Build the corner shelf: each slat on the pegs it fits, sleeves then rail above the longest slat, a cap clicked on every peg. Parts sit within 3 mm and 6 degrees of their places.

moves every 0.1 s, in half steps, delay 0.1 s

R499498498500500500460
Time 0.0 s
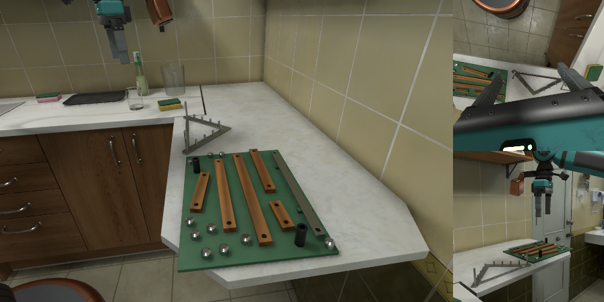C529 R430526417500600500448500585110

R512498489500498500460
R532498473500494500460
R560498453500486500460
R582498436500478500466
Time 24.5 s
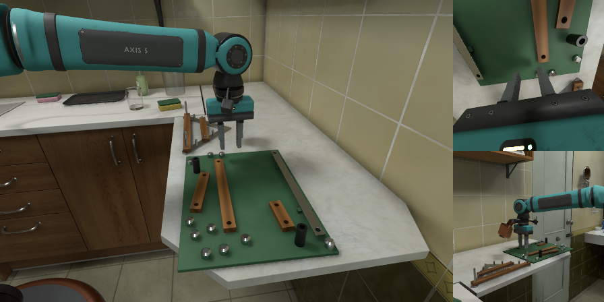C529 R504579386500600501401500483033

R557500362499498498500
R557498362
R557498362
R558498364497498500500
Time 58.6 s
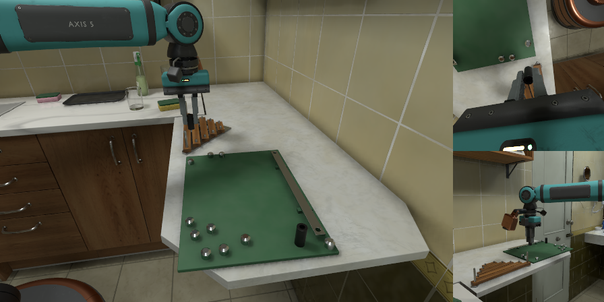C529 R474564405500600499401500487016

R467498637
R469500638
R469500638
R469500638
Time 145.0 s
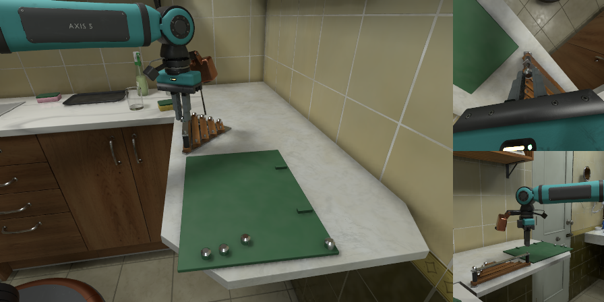C529 R468565409500600500408500539016

hold
hold
R499522498
R499542498
R499550498
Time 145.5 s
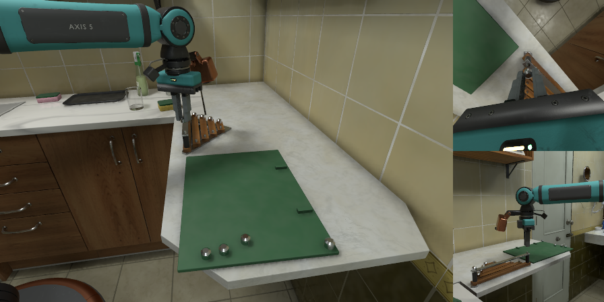C529 R468567409500600500408500539016

R499540498
R499530498
R499524498
R499516498
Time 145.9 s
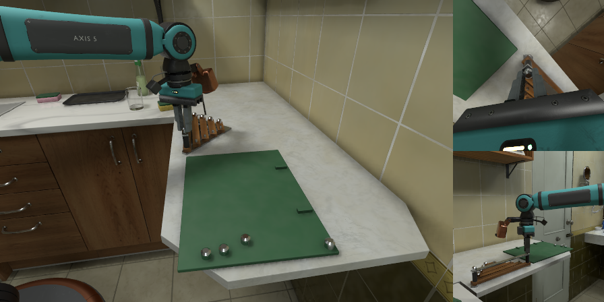C529 R469574409500600500408500539016

hold
R499504498500498500500
R499496498
R499494498
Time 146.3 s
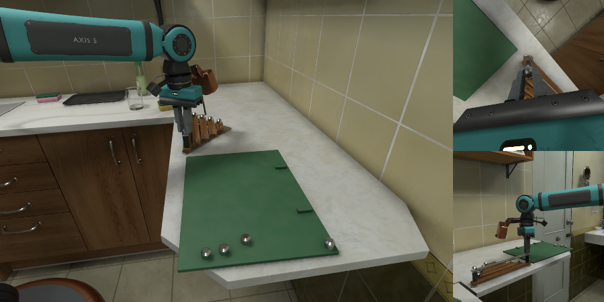C529 R469575409500600500408500538016

hold
hold
R499494498500500500510
hold
hold
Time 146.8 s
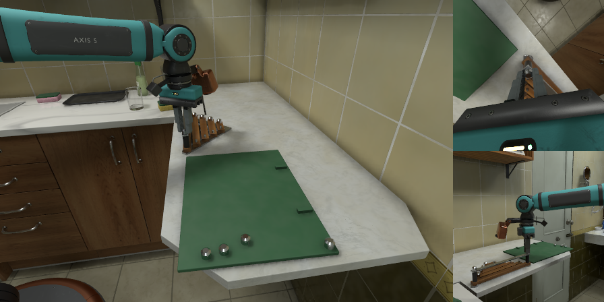C529 R469574409500600500407500538026

hold
R499494498
R499474498
R501450494499502498500
R513440468499508498500
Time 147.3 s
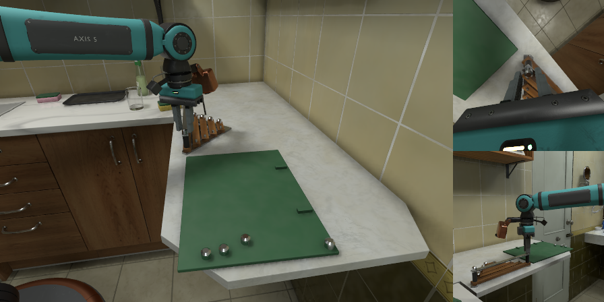C529 R469572409500600500407500538026

R527442435500516500500
R541462404500524500500
R549478386500530500500
R552492376500534500500
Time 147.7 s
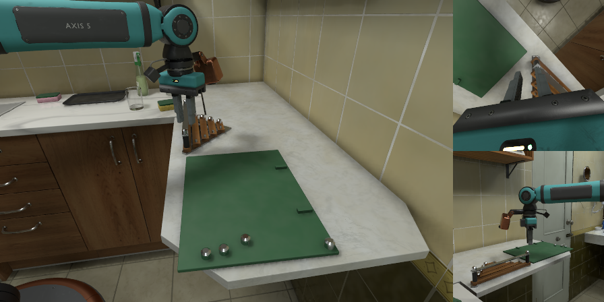C529 R475564396500600500413500549026

R553496373500536500500
R553498373499536498500
R553498373499536498500
R553498373499536498500
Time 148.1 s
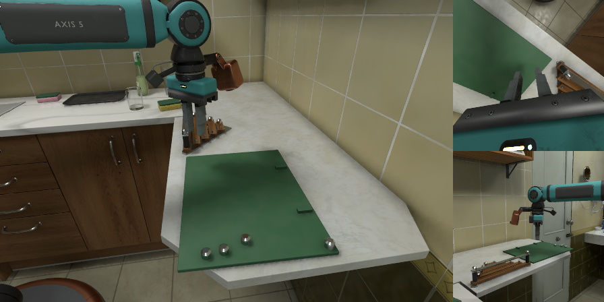C529 R482564378500600501423499564026

R553498373499534498500
R554498372497534500500
R555498374497534500500
R555498374497536500500
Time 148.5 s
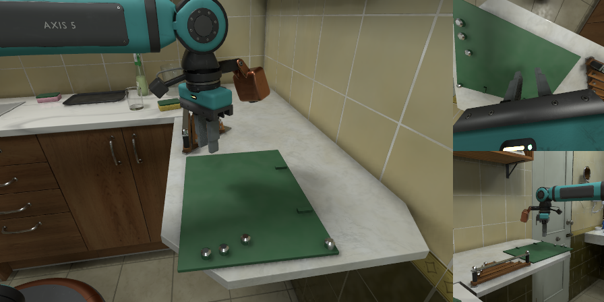C529 R491563357500600501437499578026

R554500375499536498500
R553502373499536498500
R551510377499536498500
R545538394498534501500
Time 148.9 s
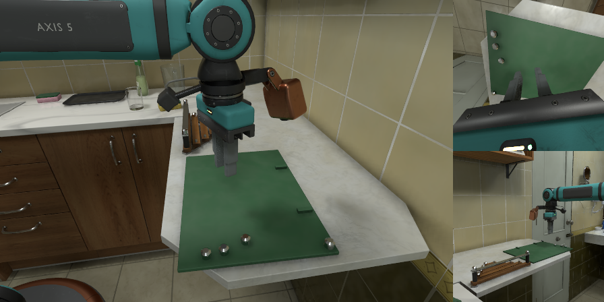C529 R501564336500600501455499589026

R535566416498534501500
R520580447497530500500
R508578474497524500500
R501552492499516498500
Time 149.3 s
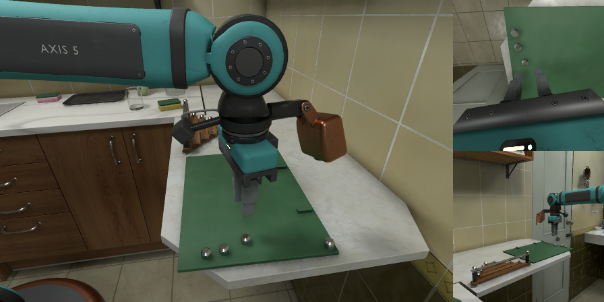C529 R506574323500600501472499596026

R499526498
hold
hold
hold
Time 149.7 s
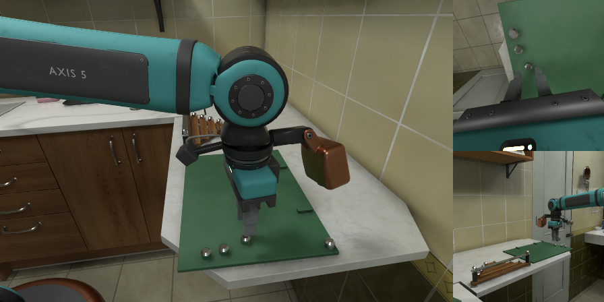C529 R507579322500600501477499597026

hold
hold
R497496502
R495496504
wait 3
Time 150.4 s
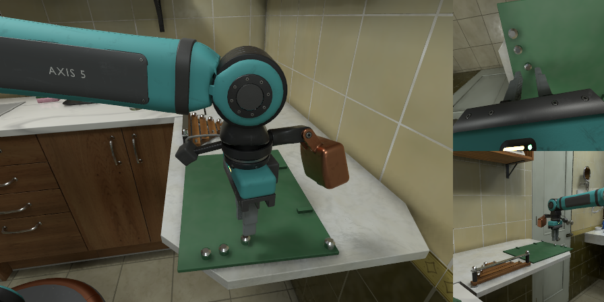C529 R506579323500600500477500597026

R497510500
R499526498
R499538498
R497540500
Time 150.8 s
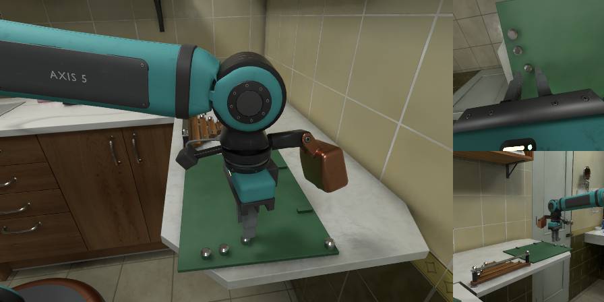C529 R507583323500600501477500597026

R497534502
R497524502
R498514501
R497506500
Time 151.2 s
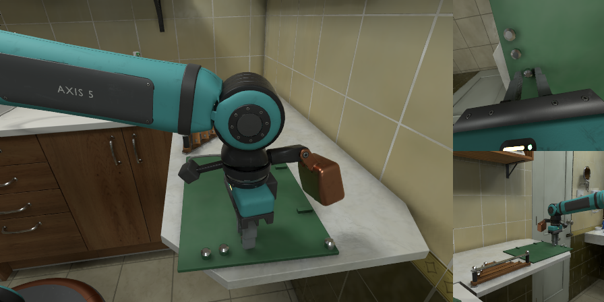C529 R506588323500600500477500597026

hold
hold
hold
R498496501499500498474
hold
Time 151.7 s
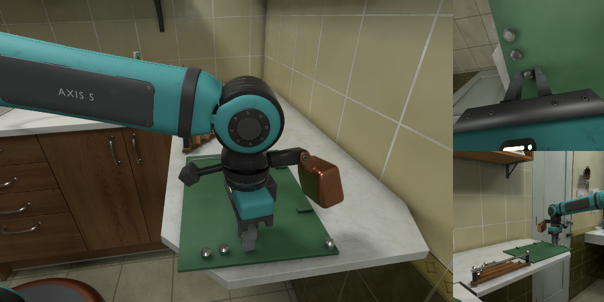C529 R506588323500600500477500597026

hold
hold
R497494500
R497470500
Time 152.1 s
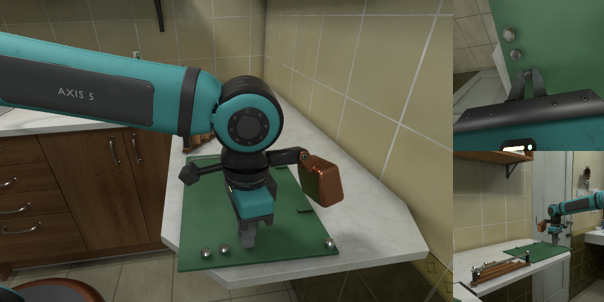C529 R507588323501600500477500597016

R497440502
R494404509
R490384520500502500500
R478396554
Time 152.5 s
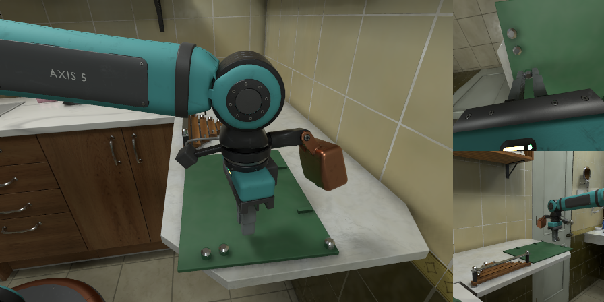C529 R506576324501600500477500597016

R465424591501504502500
R455458621501504502500
R452480633
R450492637500504500500
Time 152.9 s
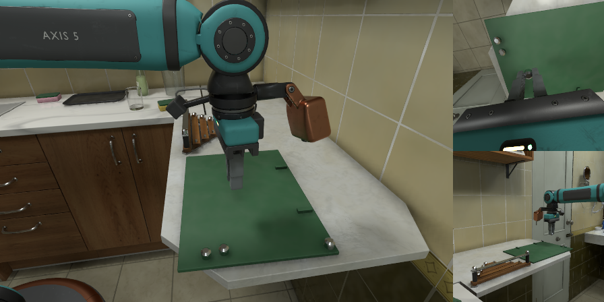C529 R500566344500600500479500598016

R450496640500504500500
R448498641
R448498641501504502500
R448498641503504500500
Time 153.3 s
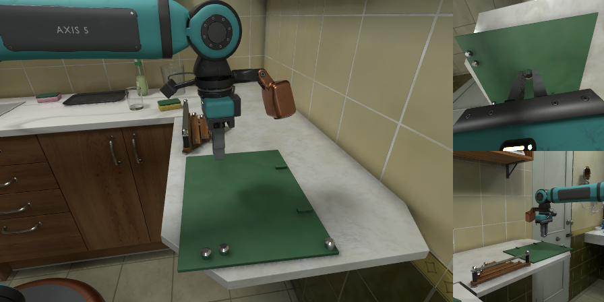C529 R493566364500600499481501598016

R450498640503504500500
R450498640503504500500
R450498640
R450500640500504500500
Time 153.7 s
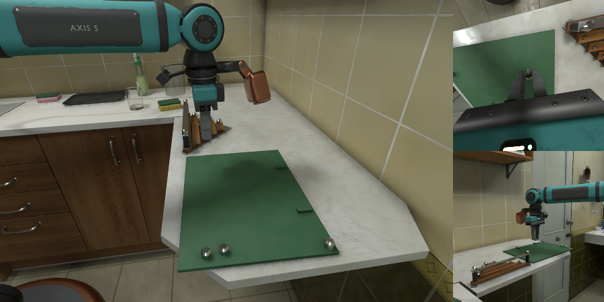C529 R485566387500600500483500599016

R450502640500504500500
R450514637503504500500
R455530626503504500500
R465552594503504500500
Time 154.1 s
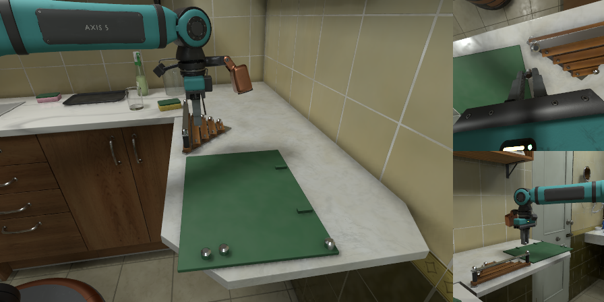C529 R477568410501600500485501599016

R478564557
R489552526
hold
hold
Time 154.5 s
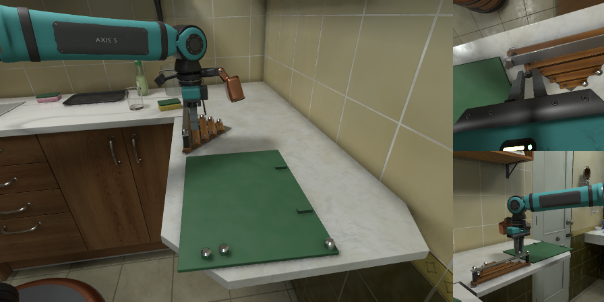C529 R475576417500600500487500599016

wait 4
R499498498
hold
R500498497
hold
hold
hold
R496522498
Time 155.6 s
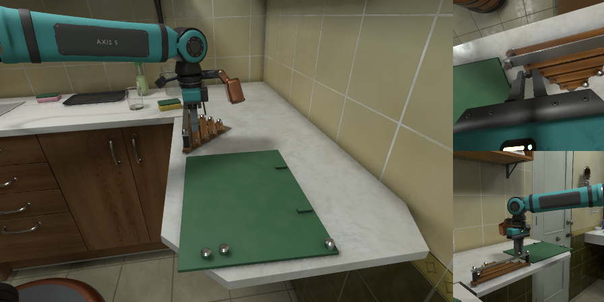C529 R475577417500600500487500599016

R496544498
R497550500
R499542498
R499530498
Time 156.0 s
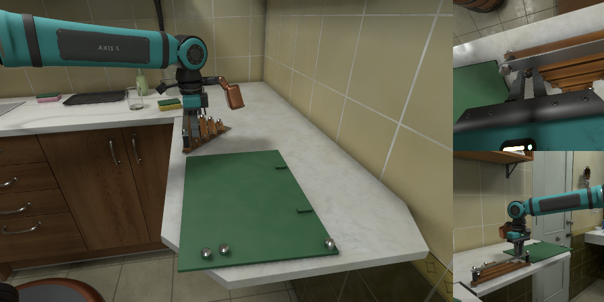C529 R475583417500600500487500599016

R499526498
hold
hold
R499504498
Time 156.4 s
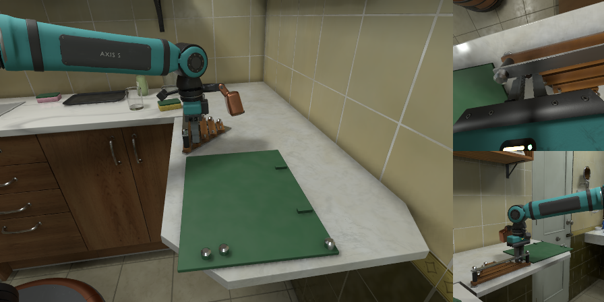C529 R475586417501600501487500599016

R499496498
R499494498
hold
hold
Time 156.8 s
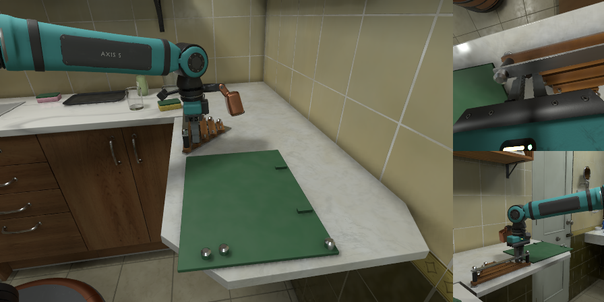C529 R475586417500600500487500599016

R499494498500502500510
hold
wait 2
R497494500
R497474500
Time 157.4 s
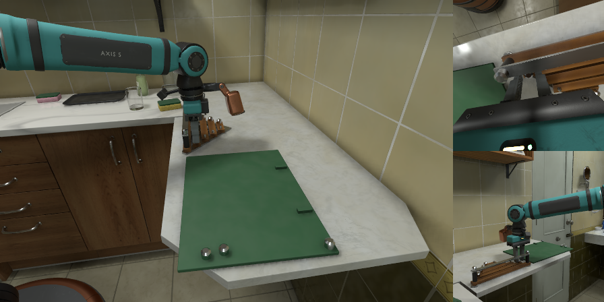C529 R475585417500600500488500599026

R498446497
R502416489
R505400474
R513416440
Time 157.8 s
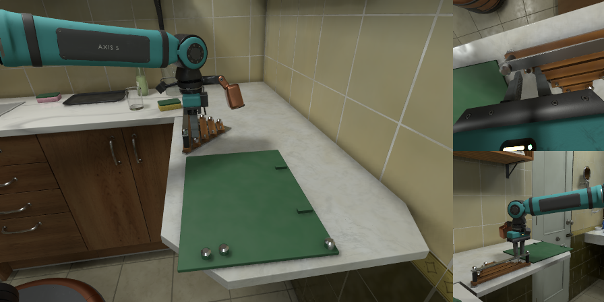C529 R475576416500600500488500599026

R521442404
R526470381
R527486370
R528494367
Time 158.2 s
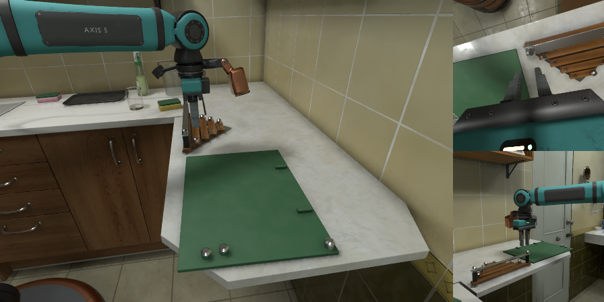C529 R478567401500600501488499599026

R529498366
R529498366
R528498367
R528498367
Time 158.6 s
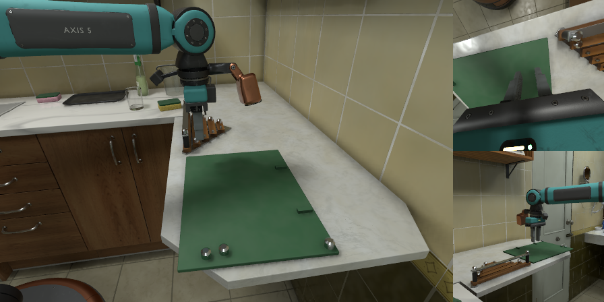C529 R483567379500600501488499599026

R528498367
R529498366
R529498366
R528498367
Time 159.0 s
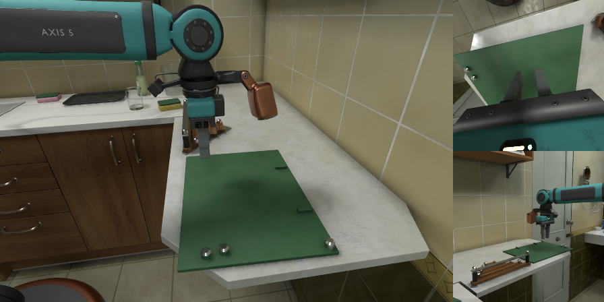C529 R488567357500600501488499599026

R528500367
R528500367
R528504367
R527522375
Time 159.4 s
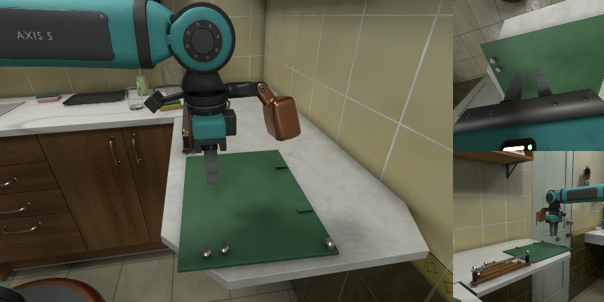C529 R493567335500600501488499599026

R523544390
R515562424
R508566457
R501548484
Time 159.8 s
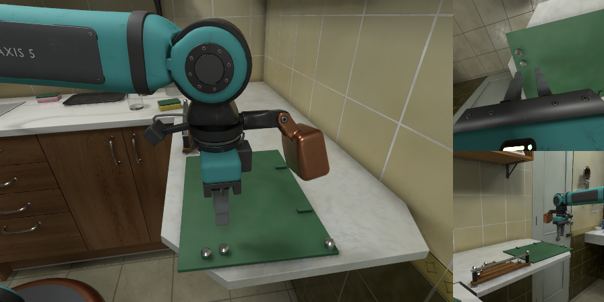C529 R497574319500600501488499599026

R498526497499498498500
R497508500
hold
hold
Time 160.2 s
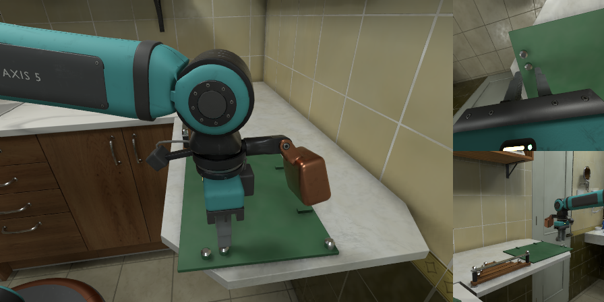C529 R497579317500600500487500599026

hold
hold
hold
R497496502
R495496504
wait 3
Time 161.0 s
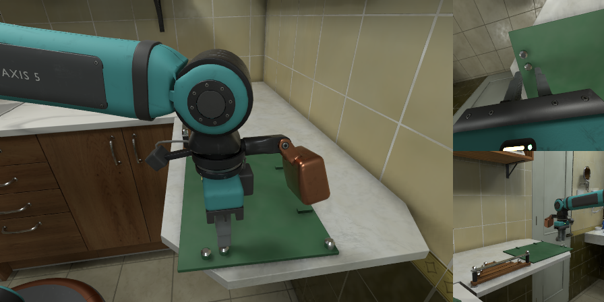C529 R497579318500600500487500599026

R498512501
R500526500
R500538500
R497540500
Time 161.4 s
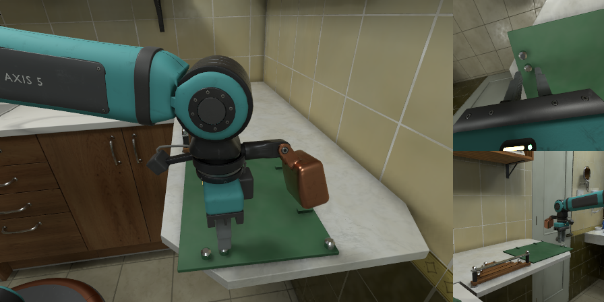C529 R497583318500600500487500599026

R497534500
R497524500
R498514501
hold
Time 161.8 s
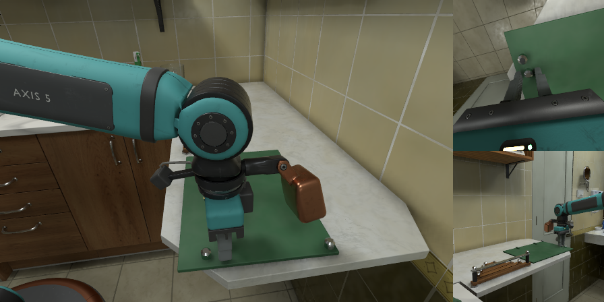C529 R497588317500600500487500599026

hold
hold
R497498500500500500474
hold
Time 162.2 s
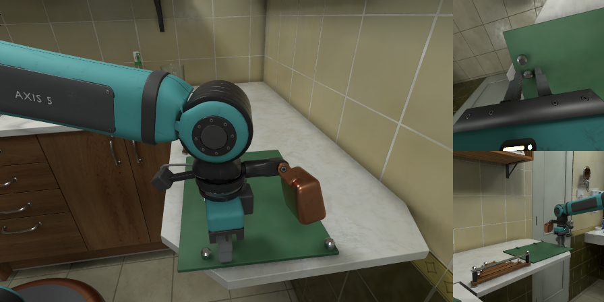C529 R497588318500600500487500599016

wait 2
R497494502
R497472502
R496448511
R491434542
